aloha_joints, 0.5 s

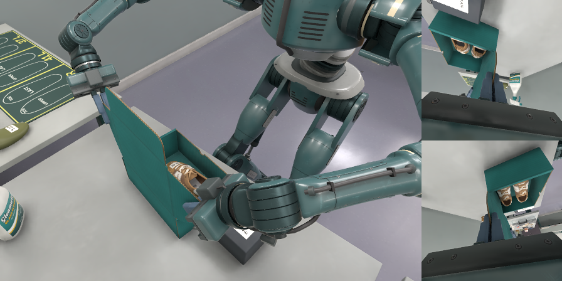R joints 81 50 -87 78 123 -58 -62, 566 -184 187, 15 69 -71, -98 21 0, 3. L joints 77 42 -81 73 120 -62 -63, 580 145 186, 11 -70 -70, 99 14 2, 2. Torso joints 296. Base. Camera 762 390 666, -48 -51 -71, -73 69 0
[1.348, 0.738, -1.408, 1.269, 2.089, -1.079, -1.105, 0.02, 1.408, 0.868, -1.518, 1.367, 2.153, -1.016, -1.082, 0.02, 0.296, 0.000, 0.000, 0.000]

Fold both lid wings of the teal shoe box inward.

[1.371, 0.813, -1.474, 1.429, 2.019, -0.915, -0.892, 0.04, 1.444, 0.937, -1.587, 1.518, 2.081, -0.859, -0.879, 0.04, 0.297, 0.000, 0.000, 0.000]
